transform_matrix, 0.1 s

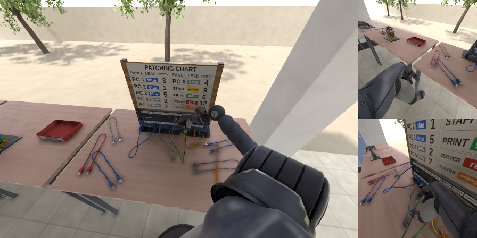R 449 -336 992, 9 64 -77, 99 -14 0, 17, tips 15 25 124, 15 69 126, 6 43 74, -10 40 66, -22 39 60. L 445 334 993, 9 -64 -77, -99 -14 0, 17, tips 15 -24 124, 15 -69 126, 6 -44 74, -10 -41 66, -21 -39 60. Base. Head -40 42. Camera 114 -54 1472, 57 -48 -67, -64 -77 0
right matrix: 0.111 0.990 0.091 0.449 0.758 -0.143 0.637 -0.336 0.643 -0.001 -0.766 0.992; gripper: 0.017; thumb: 0.015 0.025 0.124; index: 0.015 0.069 0.126; middle: 0.006 0.043 0.074; ring: -0.010 0.040 0.066; little: -0.022 0.039 0.060
left matrix: 0.109 -0.990 0.090 0.445 -0.759 -0.142 -0.635 0.334 0.641 0.001 -0.767 0.993; gripper: 0.017; thumb: 0.015 -0.024 0.124; index: 0.015 -0.069 0.126; middle: 0.006 -0.044 0.074; ring: -0.010 -0.041 0.066; little: -0.021 -0.039 0.060
base: 0.000 0.000 0.000
head: -0.699 0.732

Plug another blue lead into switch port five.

right matrix: 0.110 0.990 0.091 0.439 0.758 -0.143 0.637 -0.346 0.643 -0.001 -0.766 0.986; thumb: 0.015 0.024 0.124; little: -0.021 0.039 0.060
left ring: -0.010 -0.040 0.065
